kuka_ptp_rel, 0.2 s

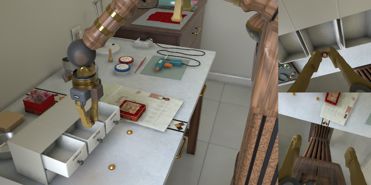R joints 130 10 73 102 127 76 -99, 364 18 426, 0 0 -100, 0 -100 0, 100. L joints 109 -13 -25 74 42 -44 -33, 555 266 157, 0 -1 -100, -7 -100 1, 16. Torso joints 485. Camera 183 813 647, 32 -79 -53, -93 -37 0

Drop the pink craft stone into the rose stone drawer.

L: PTP_REL {A1 -4.83, A2 1.01, A3 -0.61, A4 -6.29, A5 -0.75, A6 -0.69, A7 2.32}
L: GRIP(13.5)
